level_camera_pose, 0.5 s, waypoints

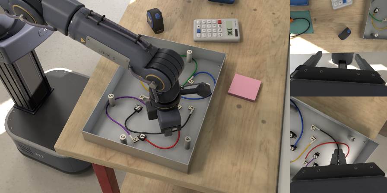R 16 749 470, 3 100 -2, 17 -2 -99, 3. L -53 609 951, 0 100 0, -41 0 -91, 110. Camera 784, -4 79 61, 100 5 0
R504687367503600498517498401003 L487652488500600500459500409110

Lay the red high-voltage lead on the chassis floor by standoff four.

R493667364500600500535500406000
